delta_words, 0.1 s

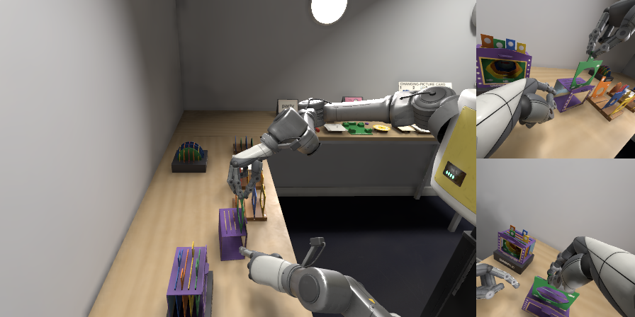R 22 429 623, -10 96 -26, -98 -13 -12, 0, tips 17 42 134, 25 56 136, 7 56 135, -11 47 60. L 88 569 520, 12 64 76, 99 1 -16, 0, tips 27 -85 102, 31 -119 131, 6 -43 70, -10 -40 64. Base. Camera 1496, 1 46 89, 100 -2 0

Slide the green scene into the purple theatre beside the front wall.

R left 1 down 18 away 7 tipnear 3 tipright 1t500515495i498492497m499495498r500500500 L right 0t500500501m500501499r500500500 B500500500
